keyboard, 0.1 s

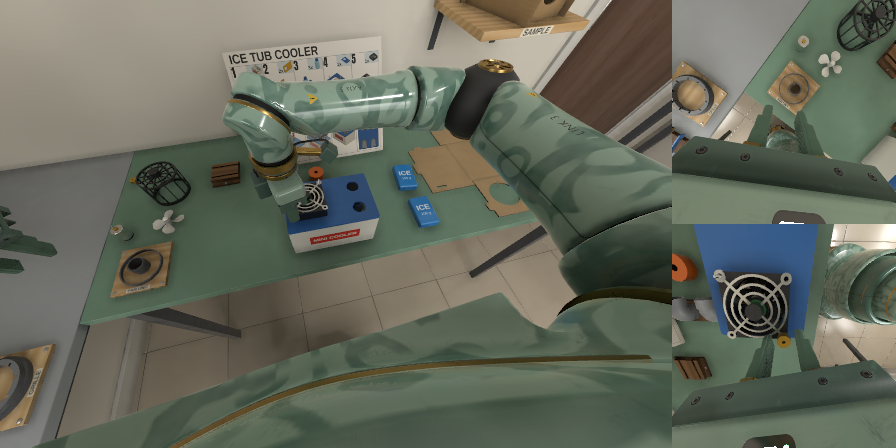R -94 376 263, -1 100 1, 46 2 -89, 30. L -458 309 130, -19 95 24, 77 0 64, 32. Base. Camera 521, 0 85 52, 100 0 0

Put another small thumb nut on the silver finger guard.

R> d1 r7 L> a4 f2 w7 e1
